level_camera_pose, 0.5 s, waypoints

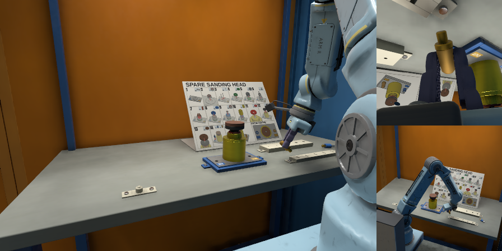R 310 169 592, -36 93 13, -33 0 -94, 15. Camera 229, 0 18 98, 100 1 0
R577542398464593513467500406015

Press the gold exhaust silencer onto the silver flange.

R559540401426564479526499403000
